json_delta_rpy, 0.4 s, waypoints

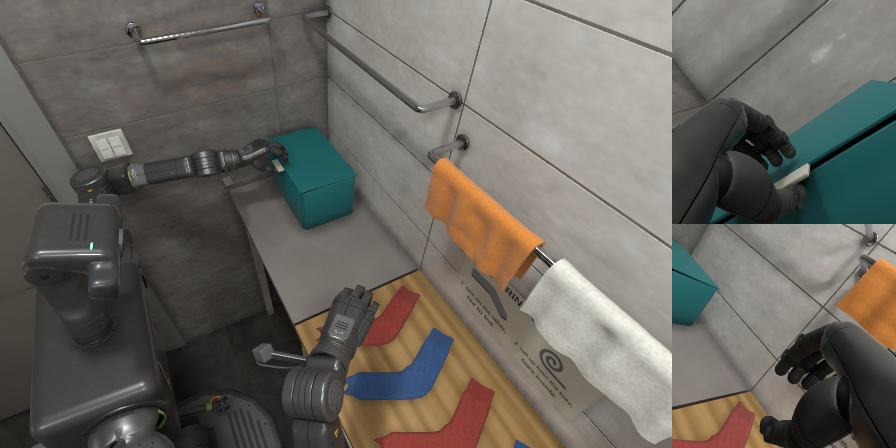R 454 -120 1084, 42 38 -83, 62 55 56, 41, tips 14 19 124, 21 75 125, 4 75 125, -12 75 121, -28 77 109. L 526 466 1017, 70 0 -71, -71 0 -70, 26, tips 15 -26 125, 21 -67 126, 4 -67 125, -13 -67 122, -28 -69 109. Base. Camera 258 -457 1755, 31 61 -73, 90 -44 0

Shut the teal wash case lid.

{"right": {"position": {"x": 0.5, "y": -0.9, "z": -0.3}, "rotation": {"roll": -0.3, "pitch": 0.3, "yaw": -0.2}, "grip": 0.42, "thumb": {"thumb_x": 0.2, "thumb_y": 0.4, "thumb_z": 0.0}, "index": {"index_x": 0.0, "index_y": 0.1, "index_z": 0.0}, "middle": {"middle_x": 0.0, "middle_y": 0.1, "middle_z": 0.0}, "ring": {"ring_x": 0.0, "ring_y": 0.1, "ring_z": 0.0}, "little": {"little_x": 0.1, "little_y": -0.4, "little_z": 0.0}}, "left": {"position": {"x": 1.0, "y": 0.0, "z": -5.6}, "grip": 0.25, "thumb": {"thumb_x": -0.5, "thumb_y": -1.5, "thumb_z": 0.2}, "index": {"index_x": 0.0, "index_y": -0.5, "index_z": 0.0}, "middle": {"middle_x": 0.0, "middle_y": 0.4, "middle_z": 0.0}, "ring": {"ring_x": 0.0, "ring_y": -0.1, "ring_z": 0.0}, "little": {"little_x": 0.0, "little_y": -1.0, "little_z": 0.0}}, "base": {"forward": -0.5, "left": 0.0, "turn_left": 0.0}}
